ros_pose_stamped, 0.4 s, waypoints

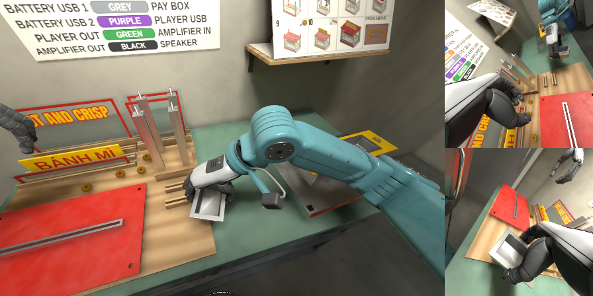R 359 28 131, -1 1 -100, 12 99 1, 63, tips 15 8 124, 21 87 125, 4 83 125. L 358 362 289, 0 0 -100, -76 65 0, 30, tips 15 -25 124, 21 -69 126, 4 -69 125. Base. Head 0 45. Camera 175 0 482, 71 0 -70, 0 -100 0
right_pose: {position: {x: 0.3590, y: 0.0282, z: 0.1311}, orientation: {x: -0.061, y: -0.998, z: -0.004, w: 0.006}}
right_gripper: {position: 0.0625}
right_thumb: {thumb_x: 0.0153, thumb_y: 0.0075, thumb_z: 0.1241}
right_index: {index_x: 0.0210, index_y: 0.0866, index_z: 0.1252}
right_middle: {middle_x: 0.0042, middle_y: 0.0835, middle_z: 0.1252}
left_pose: {position: {x: 0.3582, y: 0.3620, z: 0.2892}, orientation: {x: 0.421, y: -0.907, z: 0.002, w: 0.001}}
left_gripper: {position: 0.0295}
left_thumb: {thumb_x: 0.0151, thumb_y: -0.0246, thumb_z: 0.1241}
left_index: {index_x: 0.0212, index_y: -0.0692, index_z: 0.1257}
left_middle: {middle_x: 0.0038, middle_y: -0.0691, middle_z: 0.1249}
base: {forward: 0.0000, left: 0.0000, turn_left: 0.000}
head: {pan: 0.001, tilt: 0.780}

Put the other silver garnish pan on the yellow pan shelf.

right_pose: {position: {x: 0.4159, y: -0.1065, z: 0.1719}, orientation: {x: -0.266, y: -0.964, z: 0.000, w: 0.008}}
right_gripper: {position: 0.0476}
right_thumb: {thumb_x: 0.0154, thumb_y: 0.0203, thumb_z: 0.1234}
right_index: {index_x: 0.0207, index_y: 0.0781, index_z: 0.1253}
right_middle: {middle_x: 0.0042, middle_y: 0.0798, middle_z: 0.1241}
left_pose: {position: {x: 0.3584, y: 0.3619, z: 0.2894}, orientation: {x: 0.421, y: -0.907, z: 0.002, w: 0.001}}
left_gripper: {position: 0.0299}
left_thumb: {thumb_x: 0.0149, thumb_y: -0.0245, thumb_z: 0.1245}
left_index: {index_x: 0.0213, index_y: -0.0695, index_z: 0.1252}
left_middle: {middle_x: 0.0043, middle_y: -0.0692, middle_z: 0.1247}
head: {pan: 0.003, tilt: 0.779}
